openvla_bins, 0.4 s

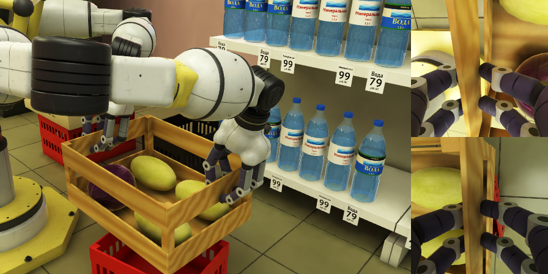R 63 152 1144, -20 80 56, 71 52 -48, 2, tips 29 -16 234, 29 11 234, -29 11 234, -29 -16 235. L -363 27 1375, -34 85 40, 68 51 -53, 2, tips 30 10 234, 29 -17 234, -29 -17 234, -29 10 233. Camera 991, 3 -92 -40

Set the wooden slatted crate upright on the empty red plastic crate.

149 150 115 127 103 117 1 128 128 128 128 128 128 128 128 128 128 128 128 126 168 73 129 104 118 0 128 128 128 128 128 128 128 128 128 128 128 128
